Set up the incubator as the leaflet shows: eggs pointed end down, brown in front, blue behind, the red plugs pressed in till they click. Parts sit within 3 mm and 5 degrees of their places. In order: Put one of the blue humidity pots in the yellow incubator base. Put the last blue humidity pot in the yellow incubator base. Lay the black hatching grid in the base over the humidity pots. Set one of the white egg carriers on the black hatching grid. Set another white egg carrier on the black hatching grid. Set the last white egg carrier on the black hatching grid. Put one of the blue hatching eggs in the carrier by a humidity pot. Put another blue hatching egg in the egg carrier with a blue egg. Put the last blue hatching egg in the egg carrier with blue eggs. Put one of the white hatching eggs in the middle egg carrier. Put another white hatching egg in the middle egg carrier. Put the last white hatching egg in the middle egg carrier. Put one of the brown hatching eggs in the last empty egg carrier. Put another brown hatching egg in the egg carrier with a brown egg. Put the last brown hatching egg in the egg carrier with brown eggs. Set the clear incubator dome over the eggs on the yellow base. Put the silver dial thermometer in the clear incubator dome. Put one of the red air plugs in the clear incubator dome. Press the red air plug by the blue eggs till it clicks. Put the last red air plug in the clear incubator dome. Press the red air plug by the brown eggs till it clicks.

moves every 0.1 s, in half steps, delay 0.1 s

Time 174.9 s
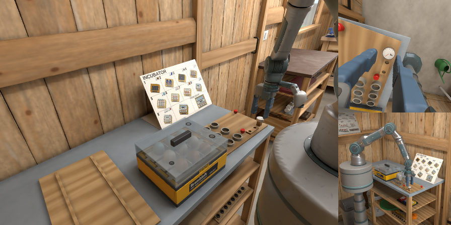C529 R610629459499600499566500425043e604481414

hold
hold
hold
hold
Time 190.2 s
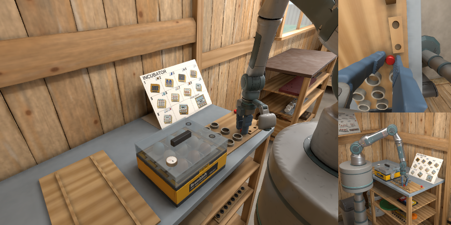C529 R582641445499600500526500404021e585486417

hold
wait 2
R500482498
R496466496
R479446488
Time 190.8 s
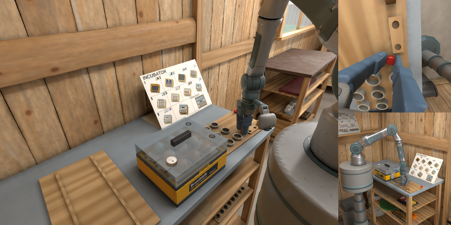C529 R582641445499600500526500404020e585485417

R455438479
R430438469
R414444462498498500500
R407450459
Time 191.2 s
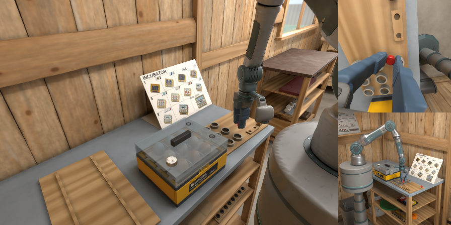C529 R574630442500600501526501403020e579475411

R406452461498500502500
R407452459
R407450459
R407450459498500502500
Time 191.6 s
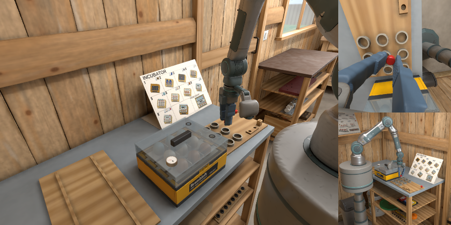C529 R556620435500600500526500404020e567467402

R409452460
R409452460
R406452461
R406452461
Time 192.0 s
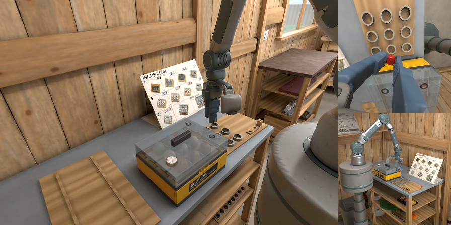C529 R537611427499600499526499404020e556460391

R410456462
R422476466498500504500
R438500472
R463518483
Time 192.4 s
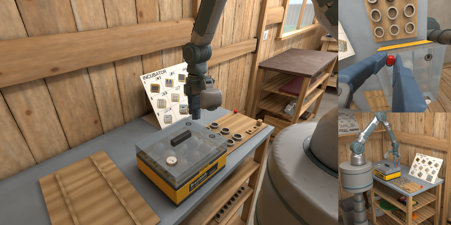C529 R519603420499600499526499404020e549457382

R484520493
R500512498
hold
R504498498
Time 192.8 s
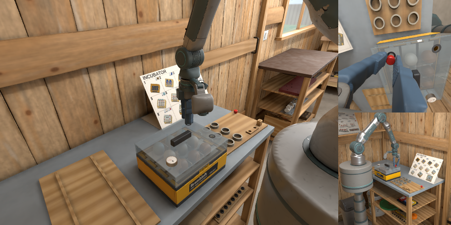C529 R513607418498600498526498404020e545459382

hold
hold
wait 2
R506498500
hold
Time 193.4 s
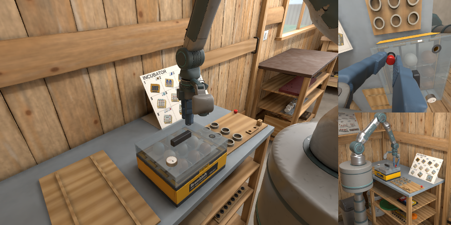C529 R513607418498600498526498404020e545459383

hold
hold
R502500498
R502502500
R502506500
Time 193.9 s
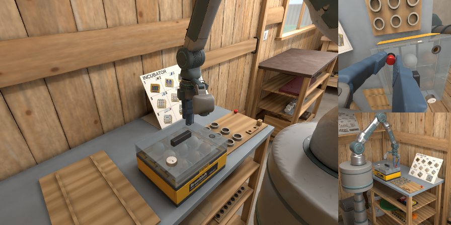C529 R514607418498600498526498404020e545460383

R502508500
R502512498
R502514498
R502520498
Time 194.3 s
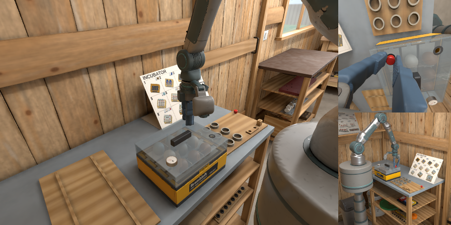C529 R514609418498600498526499404020e544461384

R502526498
hold
hold
R502510498
